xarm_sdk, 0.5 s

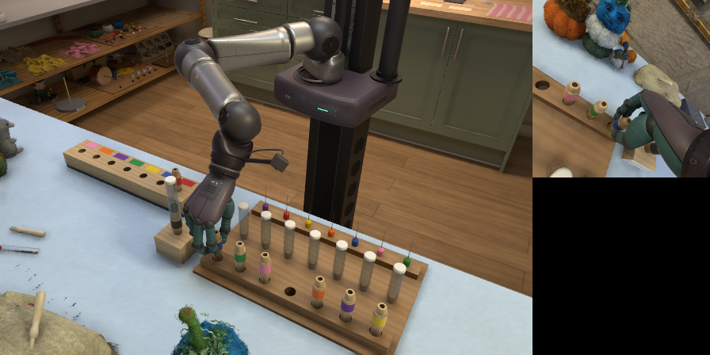R 652 181 70, 0 0 -100, 99 16 0, 19, tips 15 28 124, 24 59 126, 6 64 125, -10 40 66, -22 39 60. Base. Camera 1062 639 666, -63 -52 -58, -64 77 1
arm.set_servo_cartesian([652.4, 181.1, 70.4, -180.0, 0.1, 99.3])
arm.set_gripper_position(166)
arm.move_thumb(15.4, 27.8, 124.3)
arm.move_index(23.9, 59.4, 125.9)
arm.move_middle(5.9, 63.5, 125.0)
arm.move_ring(-9.6, 39.9, 65.9)
arm.move_little(-21.5, 39.1, 59.7)
base.move(0.0, 0.0, 0.0)

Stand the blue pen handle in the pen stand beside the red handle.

arm.set_servo_cartesian([652.2, 180.4, 112.3, -180.0, 0.1, 99.3])
arm.set_gripper_position(0)
arm.move_thumb(16.4, 39.8, 121.5)
arm.move_index(22.9, 50.5, 124.1)
arm.move_middle(5.9, 58.7, 124.4)
arm.move_ring(-9.7, 40.9, 63.9)
arm.move_little(-21.5, 39.1, 57.7)
base.move(0.1, 0.2, 0.0)
